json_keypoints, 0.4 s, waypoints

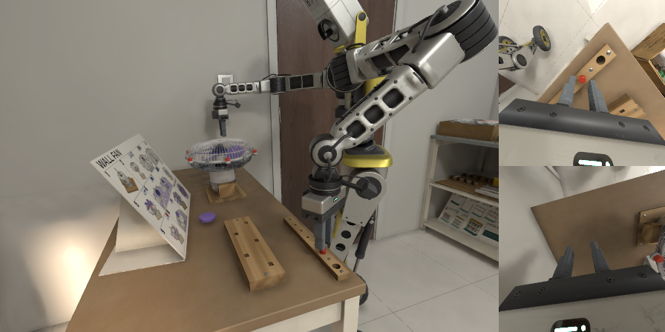R 599 -87 197, -1 0 -100, -56 83 0, 32. L 105 520 47, 0 0 -100, 43 90 0, 25. Base. Camera 101 1026 371, 30 -91 -28, -95 -30 -6
{"right": {"points": [599.6, -86.6, 316.9, 613.5, -108.3, 196.8, 584.1, -65.2, 197.0]}, "left": {"points": [105.0, 520.4, 166.6, 114.2, 540.5, 46.6, 95.0, 500.3, 46.7]}, "base": [0.0, 0.0, 0.000]}

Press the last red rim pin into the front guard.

{"right": {"points": [599.5, -86.3, 316.9, 613.4, -108.0, 196.8, 584.0, -64.9, 197.0]}, "left": {"points": [106.0, 521.2, 148.5, 115.2, 541.2, 28.4, 95.9, 501.0, 28.5]}, "base": [0.1, -0.1, 0.000]}
